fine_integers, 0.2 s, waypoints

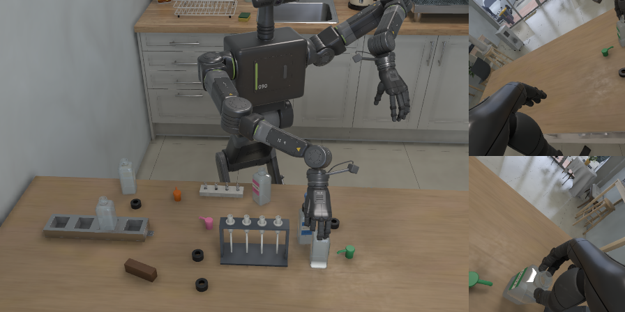R 695 -102 1006, 0 0 -100, 93 -38 0, 25, tips 15 24 125, 24 64 126, 6 64 125, -10 40 66, -22 39 59. L 408 277 1186, 0 0 -100, -100 0 0, 96, tips 15 12 123, 21 -106 124, 4 -106 125, -13 -107 122, -28 -104 102. Base. Camera 1599 -666 2014, -78 26 -57, 33 94 -2
69529,-10207,100624,-26044,-17483,5,2454,1510,2448,12465,2394,6367,12590,641,6438,12535,-1006,4032,6568,-2162,3948,5941,40768,27719,118624,22209,-22184,18,9600,1503,1198,12309,2112,-10565,12424,402,-10618,12530,-1256,-10691,12154,-2816,-10435,10223,0,0,0

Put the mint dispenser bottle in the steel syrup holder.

69504,-10194,100562,-26040,-17477,22,725,1562,3718,12213,2293,6187,12424,640,5816,12379,-1007,4034,6425,-2101,3952,5790,40765,27727,118621,22207,-22182,17,9600,1501,1197,12309,2112,-10564,12424,402,-10618,12530,-1257,-10691,12154,-2816,-10435,10223,-26,-15,-1
